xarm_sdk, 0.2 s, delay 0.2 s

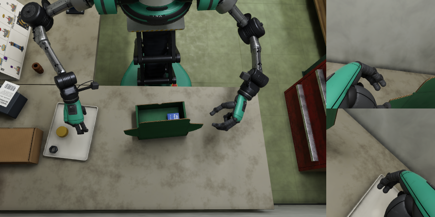R 514 -342 108, 0 0 -100, 100 2 0, 64, tips 15 7 124, 24 86 126, 6 86 125, -10 40 66, -22 39 59. L 574 195 225, 9 -82 -57, -100 -8 -4, 31, tips 15 -24 124, 23 -70 125, 6 -70 125, -10 -40 66, -22 -39 59. Base. Camera 831 -54 1111, -33 5 -94, 8 100 3
right.set_servo_cartesian([514.3, -342.4, 107.6, 179.9, -0.2, 91.4])
right.set_gripper_position(563)
right.move_thumb(14.8, 7.3, 124.4)
right.move_index(24.0, 85.9, 125.6)
right.move_middle(6.1, 85.9, 125.4)
right.move_ring(-9.8, 39.8, 65.9)
right.move_little(-21.5, 38.9, 59.4)
left.set_servo_cartesian([574.5, 195.0, 225.0, -175.7, -55.0, -88.8])
left.set_gripper_position(276)
left.move_thumb(15.3, -23.6, 124.0)
left.move_index(23.4, -69.9, 125.5)
left.move_middle(6.3, -69.7, 125.2)
left.move_ring(-9.9, -40.2, 66.0)
left.move_little(-21.7, -39.0, 59.3)
base.move(0.0, 0.0, 0.0)

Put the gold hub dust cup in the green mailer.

right.set_servo_cartesian([521.7, -442.1, 104.5, 179.9, -0.2, 91.6])
right.set_gripper_position(568)
right.move_thumb(14.9, 7.1, 124.4)
right.move_index(24.0, 86.1, 125.6)
right.move_middle(6.1, 86.1, 125.4)
right.move_ring(-9.8, 39.7, 65.8)
right.move_little(-21.3, 38.8, 59.4)
left.set_gripper_position(275)
left.move_thumb(15.4, -23.4, 124.0)
left.move_index(23.6, -69.6, 126.0)
left.move_middle(6.3, -70.3, 125.9)
left.move_ring(-10.4, -40.2, 66.3)
left.move_little(-21.5, -39.1, 59.2)
